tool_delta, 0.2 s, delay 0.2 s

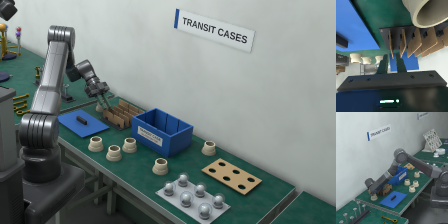R -212 856 1744, 57 64 -51, 66 0 75, 20. Base. Camera 1729, 5 44 90, 99 -11 0

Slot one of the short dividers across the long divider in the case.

R521500517500500500480
